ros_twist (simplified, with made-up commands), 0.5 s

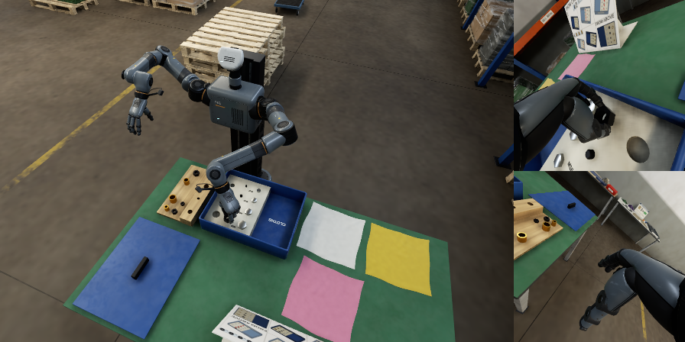R 429 -331 1059, 0 0 -100, 100 0 0, 96, tips 17 -13 122, 29 106 123, 6 107 125, -18 107 121. L 669 257 929, 0 0 -100, -47 -88 0, 18, tips 17 -22 123, 25 -68 125, 6 -45 63, -14 -43 57. Base. Camera 1229 587 1985, -61 -23 -76, -38 92 3

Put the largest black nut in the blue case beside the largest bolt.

right_twist: {linear: {x: 0.000, y: 0.000, z: 0.000}, angular: {x: 0.00, y: 0.00, z: 0.00}}
right_gripper: {position: 0.096}
right_thumb: {thumb_x: 0.000, thumb_y: 0.000, thumb_z: 0.000}
right_index: {index_x: 0.000, index_y: 0.000, index_z: 0.000}
right_middle: {middle_x: 0.000, middle_y: 0.000, middle_z: 0.000}
right_ring: {ring_x: 0.000, ring_y: 0.000, ring_z: 0.000}
left_twist: {linear: {x: 0.000, y: 0.000, z: -0.013}, angular: {x: 0.00, y: 0.00, z: 0.00}}
left_gripper: {position: 0.003}
left_thumb: {thumb_x: 0.000, thumb_y: 0.000, thumb_z: 0.000}
left_index: {index_x: 0.000, index_y: 0.000, index_z: 0.000}
left_middle: {middle_x: 0.000, middle_y: 0.000, middle_z: 0.000}
left_ring: {ring_x: 0.000, ring_y: 0.000, ring_z: 0.000}
cmd_vel: {linear: {x: 0.000, y: 0.000}, angular: {z: 0.000}}
